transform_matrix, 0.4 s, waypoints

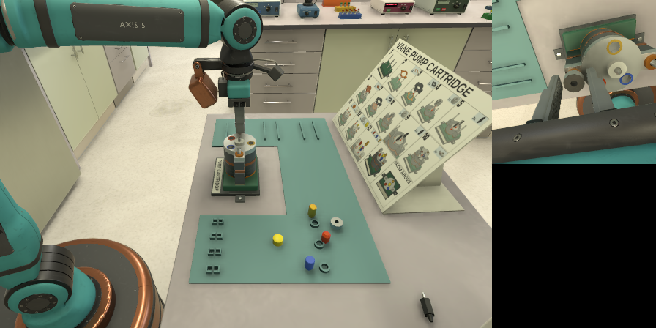R 586 212 126, 0 0 -100, 4 -100 0, 33. Camera 609 -406 496, -1 78 -63, 100 0 -1
matrix: 0.999 0.039 0.000 0.586 0.039 -0.999 0.000 0.212 0.000 0.000 -1.000 0.126; gripper: 0.033

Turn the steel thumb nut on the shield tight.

matrix: 0.999 0.046 -0.001 0.586 0.046 -0.999 0.000 0.211 -0.001 0.000 -1.000 0.126; gripper: 0.016
